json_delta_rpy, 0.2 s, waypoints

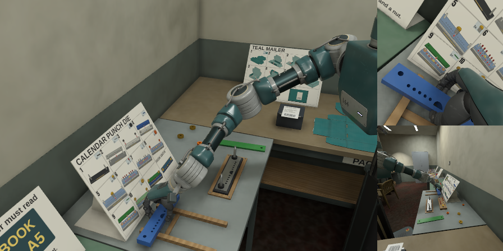R 672 -5 831, 1 1 -100, 88 -47 0, 39, tips 15 20 124, 24 74 125, 7 74 125, -10 40 64, -21 39 58. Base. Camera 676 831 1632, -10 -87 -49, -99 12 0

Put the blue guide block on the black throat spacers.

{"arm": {"position": {"x": -9.1, "y": -8.4, "z": 21.8}, "rotation": {"roll": 0.2, "pitch": 0.1, "yaw": 0.6}, "grip": 0.25, "thumb": {"thumb_x": 2.0, "thumb_y": 26.0, "thumb_z": -7.0}, "index": {"index_x": -1.0, "index_y": -14.0, "index_z": -3.0}, "middle": {"middle_x": -1.0, "middle_y": -13.0, "middle_z": -4.0}, "ring": {"ring_x": 0.1, "ring_y": -0.1, "ring_z": -5.6}, "little": {"little_x": 0.6, "little_y": 0.0, "little_z": -3.5}}, "base": {"forward": 0.8, "left": -0.2, "turn_left": 0.0}}
